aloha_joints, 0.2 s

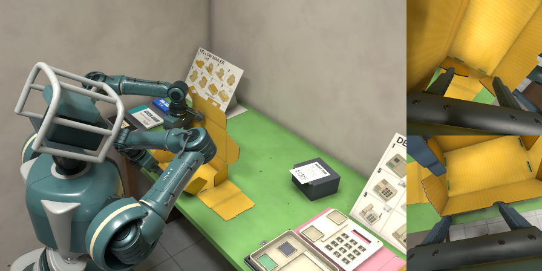R joints 110 -11 -101 104 -103 86 -61, 360 119 866, 54 -3 -84, -5 -100 0, 96. L joints 107 35 -100 90 106 -92 -25, 487 163 903, -5 0 -100, -98 -21 5, 79. Torso joints 256. Base. Camera -250 -874 1816, 52 63 -57, 77 -64 0
[1.872, 0.615, -1.753, 1.564, 1.858, -1.599, -0.435, 0.71, 1.928, -0.197, -1.765, 1.818, -1.794, 1.502, -1.060, 0.87, 0.256, 0.000, 0.000, 0.000]

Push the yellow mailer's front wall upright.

[1.851, 0.608, -1.760, 1.540, 1.871, -1.602, -0.456, 0.72, 1.939, -0.171, -1.755, 1.777, -1.781, 1.497, -1.123, 0.87, 0.255, 0.000, 0.000, 0.000]
